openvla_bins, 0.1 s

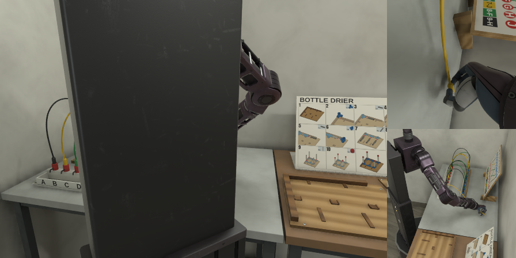R 124 100 1136, 47 61 64, -70 -18 69, 3, tips 15 27 90, 15 49 92, 6 38 53, -9 36 47, -18 35 43. Base. Camera 420, -1 -96 -27

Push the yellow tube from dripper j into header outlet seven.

124 113 121 121 124 132 1 128 128 128 128 128 128 128 128 128 128 128 128 128 128 128 128 128 128
